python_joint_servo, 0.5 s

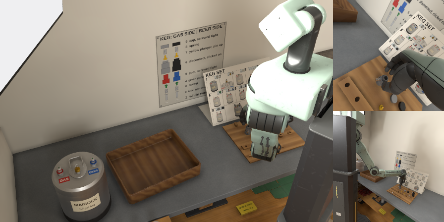R joints 72 25 71 33 -80 -64, 373 -526 834, 0 0 -100, 99 -16 0, 36, tips 19 29 149, 30 84 150, 8 84 150, -13 48 80. Torso joints 699. Base. Camera -234 819 2115, 51 -58 -64, -76 -64 -3
arm.servo_j([1.261, 0.444, 1.239, 0.579, -1.391, -1.123])
arm.gripper.move(0.036)
arm.move_thumb(0.019, 0.029, 0.149)
arm.move_index(0.030, 0.084, 0.150)
arm.move_middle(0.008, 0.084, 0.150)
arm.move_ring(-0.013, 0.048, 0.080)
torso.move(0.699)
base.move(0.000, 0.000, 0.000)

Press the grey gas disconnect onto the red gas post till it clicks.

arm.servo_j([1.259, 0.444, 1.182, 0.585, -1.339, -1.155])
arm.move_middle(0.008, 0.083, 0.150)
